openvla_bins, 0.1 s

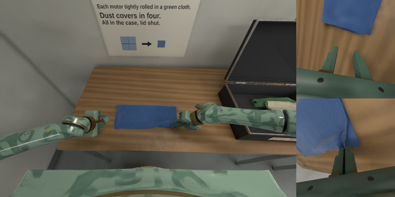R 155 149 623, -54 42 73, 80 52 30, 2. L -238 117 597, 11 8 99, 0 100 -8, 33. Base. Head 0 54. Camera 627, 0 -58 -81

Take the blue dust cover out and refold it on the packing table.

129 129 128 132 117 126 4 128 128 128 128 128 128 77 128 128 128 128 128
